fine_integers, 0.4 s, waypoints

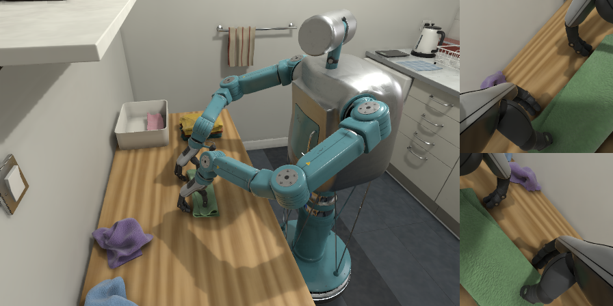R 572 -103 19, -17 -2 -99, 98 14 -17, 46, tips 15 16 124, 21 77 125, 4 77 125. L 574 84 21, -17 3 -98, -98 13 18, 46, tips 15 -16 124, 21 -77 125, 4 -77 125. Base. Camera 625 849 772, -19 -81 -56, -97 22 0
57239,-10290,1936,-19833,-22838,1940,4565,1494,1622,12431,2122,7671,12511,395,7705,12537,57408,8381,2101,19900,-22735,-2064,4619,1490,-1627,12433,2128,-7746,12532,438,-7745,12492,0,0,0

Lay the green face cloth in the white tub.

57207,-10316,1774,-19829,-22825,1973,3605,1493,2117,12431,2122,7265,12511,395,7200,12537,57425,8373,2055,19900,-22734,-2066,3647,1489,-2127,12433,2128,-7246,12532,438,-7345,12492,3,-9,0
